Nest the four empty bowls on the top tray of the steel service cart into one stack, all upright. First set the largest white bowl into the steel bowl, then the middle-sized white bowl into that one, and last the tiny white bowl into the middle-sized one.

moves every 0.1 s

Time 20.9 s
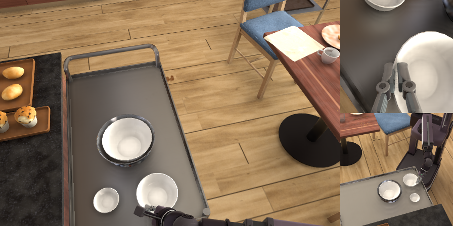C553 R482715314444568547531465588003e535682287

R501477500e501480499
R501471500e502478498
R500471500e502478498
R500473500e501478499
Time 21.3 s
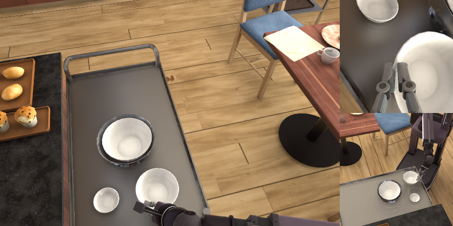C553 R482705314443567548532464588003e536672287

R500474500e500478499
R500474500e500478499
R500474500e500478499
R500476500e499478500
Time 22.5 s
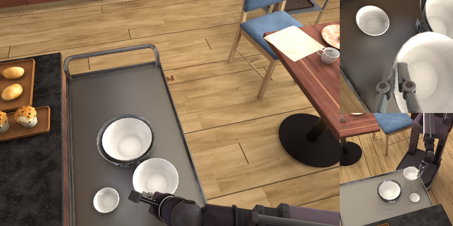C553 R481690316445568548532464588003e534657288

R487500522501502499500
R485500526501503499500
R482500531501504499500
R479500537501505499500
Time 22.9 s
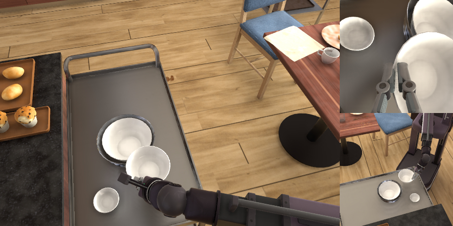C553 R474690328448569551536463586003e526657297

R476499541501506500500
R474499544501506500500
R474499543501506500500
R476499541500506500500
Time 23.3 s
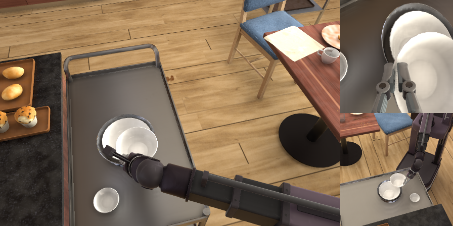C553 R462690347453568555543463582003e512657311

R479499537501506500500
R481499532501505500500
R484499527501504500500
R487500523500504500500
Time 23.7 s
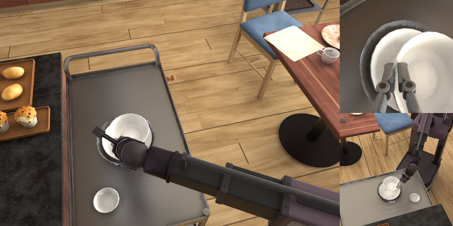C553 R455690361457568559549463579003e501657323

R490500518
R492499513501502500500
R496499506
hold
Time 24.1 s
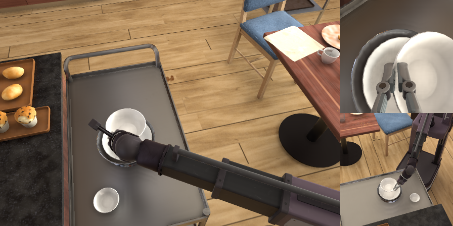C553 R452690366458568560551463578003e496657328

hold
R500500500
R500505500e500505500
R500512500e500512500
R500520500500500499500e499518501
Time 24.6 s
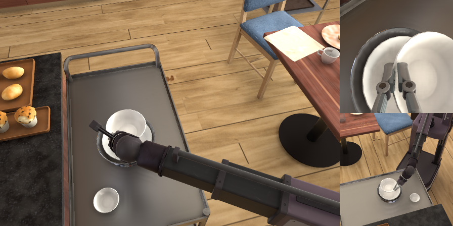C553 R452693366458568560551463578003e496659328

R500526500e498522501
R500528500e498522502
R500526500e500522501
R501524500e500522500
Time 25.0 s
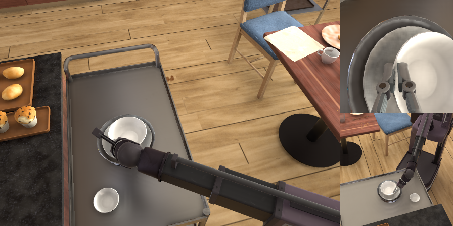C553 R452703366459570559551464578003e496669328

R501520499e502522498
R500512499e501515498
R500503500
hold
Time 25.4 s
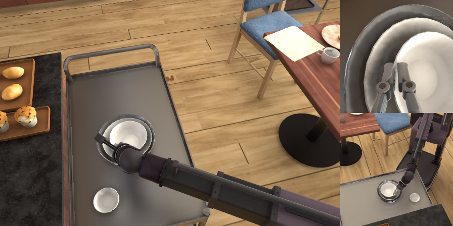C553 R452709366458568560551463578003e496676328

hold
hold
R499500499499502501500
R498500498498503502500
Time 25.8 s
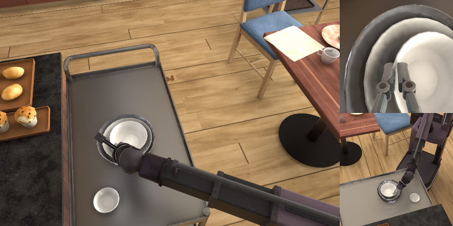C553 R451709366459569560553465577003e496675328

R498501498497503503500
R498501499497503503500
R499500500498503502500
R499500500498503501500
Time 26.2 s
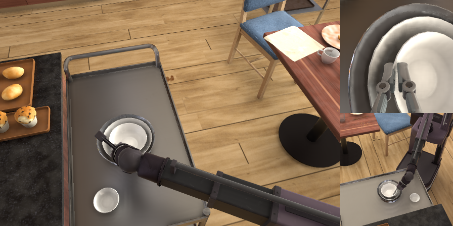C553 R451710365459570559558470576003e495676328

R500500500499502501500
R500501501499502501510
R500501501499501501507
hold
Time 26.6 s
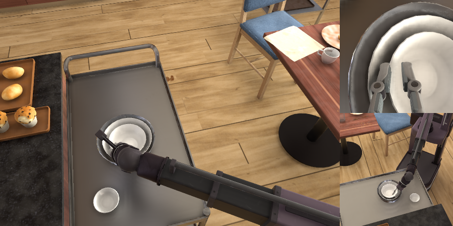C553 R451710366459570558560473575013e495676328

hold
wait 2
R500497499502500502500
R500494497504499504500
R501490495505497506500
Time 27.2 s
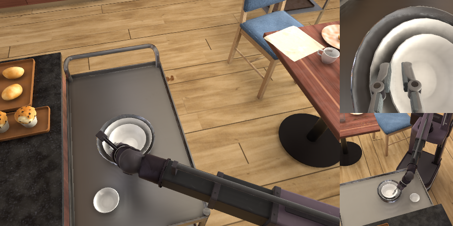C553 R451708365455566560560472575013e496676327

R501487495506497508500
R501482493508497510500
R501480489508496512500
R503484481502497515500
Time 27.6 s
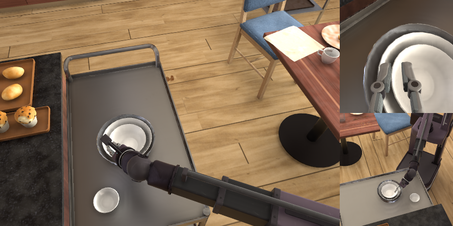C553 R451701361443552563560475576013e502676322

R505489474495499516513
R506495470490500514500
R507500468487501512500
R508502468485501511500
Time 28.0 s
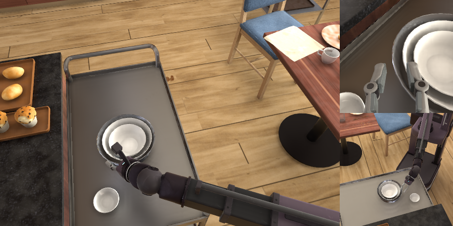C553 R454699347433549556564500577026e510676314

R509503469484501510500
R509504470484502508500
R508505471484502507500
R507506475485501505500
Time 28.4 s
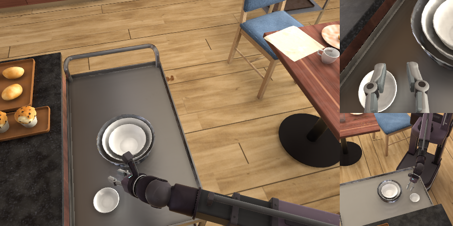C553 R457701334428552546565526572026e517676306

R506506479487500503500
R504506484490500501500
R502506488492499500500
R501503494495499500500
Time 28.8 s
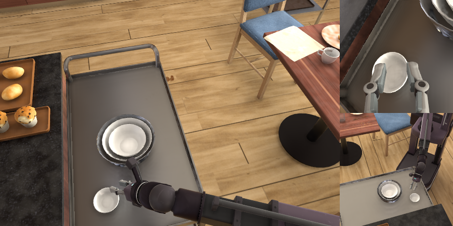C553 R459703328427557538564537568026e519676303

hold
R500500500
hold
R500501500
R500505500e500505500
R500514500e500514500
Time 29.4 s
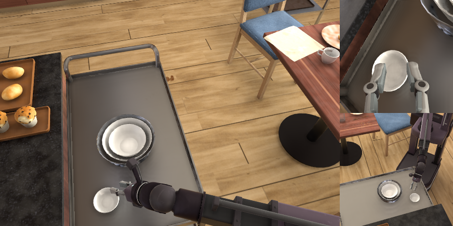C553 R459705327427557537564537568026e520676303

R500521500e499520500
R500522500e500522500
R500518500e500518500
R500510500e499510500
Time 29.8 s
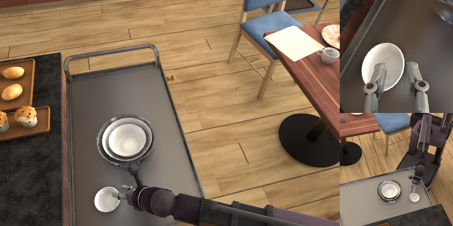C553 R459713327427557537564537568026e520685303

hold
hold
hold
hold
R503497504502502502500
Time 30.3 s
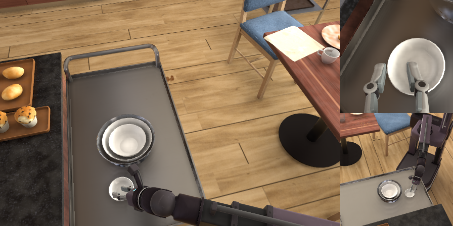C553 R459713327427557537564537568026e520686303

R508494508503503503500
R515494513503504503500
R520496517502504502500
R521499517500503501500
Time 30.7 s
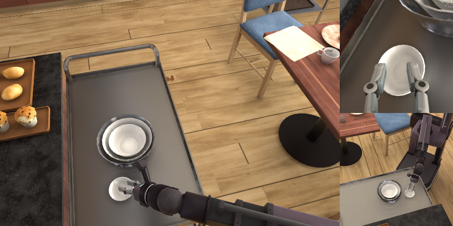C553 R465711333427553544566537566026e525686305

R519502514499502499500
R513505509498501497500
R506507504496500497500
R502505501
